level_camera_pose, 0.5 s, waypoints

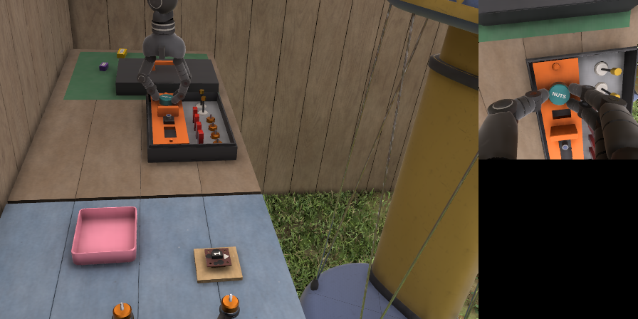R -165 540 1211, 2 100 3, 100 -2 0, 33, tips 0 -28 176, 15 28 178, -15 27 178. Base. Camera 1412, 4 52 85, 100 -7 0
R459635553502600503600498500033t500500500i500500500m500500500 B500500500

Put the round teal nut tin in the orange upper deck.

R459635553502600503600498500036t500498500i500502500m500502500
